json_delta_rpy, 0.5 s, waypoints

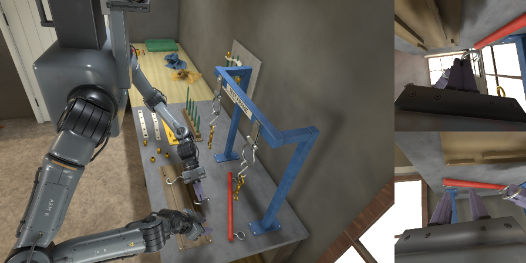R 391 -279 102, 65 30 -70, -41 91 0, 36. L 389 -148 94, 28 -78 -56, 95 14 28, 4. Base. Camera 238 -751 941, 13 77 -63, 99 -9 9

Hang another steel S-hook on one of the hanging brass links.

{"right": {"position": {"x": 0.2, "y": -0.3, "z": 0.1}}, "left": {"position": {"x": 59.5, "y": -5.3, "z": 30.3}, "rotation": {"roll": -23.6, "pitch": 14.6, "yaw": 18.8}, "grip": 0.00}, "base": {"forward": 0.1, "left": 0.0, "turn_left": 0.0}}
